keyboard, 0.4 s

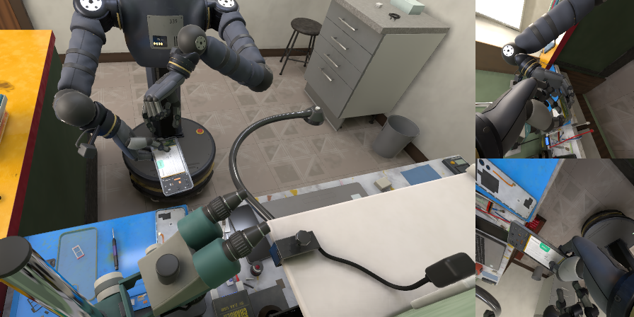R -115 535 489, 96 14 25, -15 99 0, 0, tips 19 49 120, 21 65 128, 8 64 128, -13 63 120, -31 65 111. L -122 495 534, 22 88 -41, 88 0 47, 25, tips 15 -22 124, 21 -81 125, 6 -44 74, -10 -40 66, -21 -39 60. Camera 1427, 11 74 66, 99 -14 0

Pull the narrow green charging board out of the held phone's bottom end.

R> thumb 0 0 -1 L> d2 f8 s10 i3 j1
